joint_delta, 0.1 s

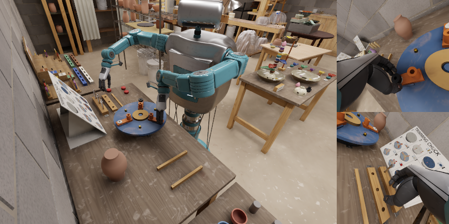R joints 114 102 -120 111 92 -42 -17, 400 -460 112, 0 0 -100, 92 39 0, 35, tips 15 22 124, 24 72 125, 6 71 126. L joints 100 3 -108 114 68 -106 152, 389 28 115, -1 0 -100, -76 -65 1, 35, tips 15 -22 124, 24 -72 126, 6 -72 125. Torso joints 294. Base. Camera 910 509 706, -61 -50 -61, -65 76 3

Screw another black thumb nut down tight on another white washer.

Rt500499500i500500500m500500500 L500500500500500500499494t500496500i500506500m500505500
